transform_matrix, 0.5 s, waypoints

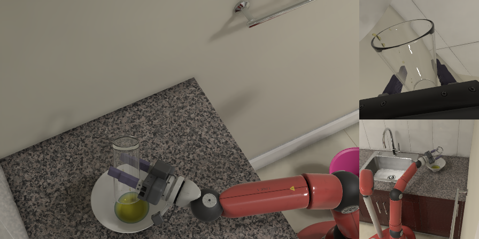R 665 210 200, 98 -9 18, -2 86 52, 62. Camera 283 784 1417, 20 -51 -84, -95 -32 -3
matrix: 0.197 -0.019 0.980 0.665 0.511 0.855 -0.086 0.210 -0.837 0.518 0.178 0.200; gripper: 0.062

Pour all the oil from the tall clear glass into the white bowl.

matrix: 0.197 -0.019 0.980 0.665 0.511 0.856 -0.086 0.210 -0.837 0.517 0.179 0.200; gripper: 0.052
